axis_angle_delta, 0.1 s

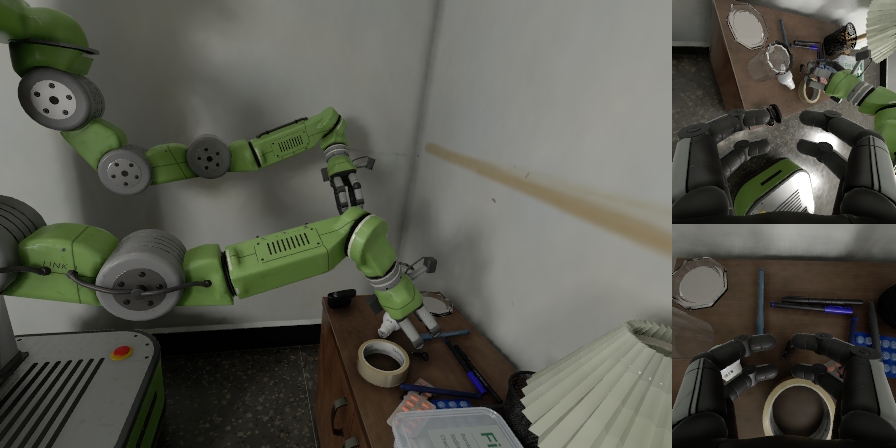R 767 -129 57, 59 4 -81, 7 -100 0, 15, tips 18 -16 131, 18 15 130, -18 15 130, -18 -15 130. L 683 118 212, 18 -60 -78, -22 -79 57, 29, tips 18 23 131, 18 -22 131, -18 -22 131, -18 22 131. Camera 459 -609 445, 23 92 -32, 97 -22 8

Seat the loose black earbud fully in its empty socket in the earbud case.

right position: 0.2 0.0 -0.4; rotation: -0.08 -0.95 -0.30 0.1; thumb: 0.0 -0.1 0.0; index: 0.0 0.0 0.0; middle: 0.0 0.0 0.0; ring: 0.0 0.0 0.0
left position: 0.0 0.0 0.0; gripper: 2.9; thumb: 0.0 0.0 0.0; index: 0.0 0.1 0.0; middle: 0.0 0.1 0.0; ring: 0.0 -0.1 0.0
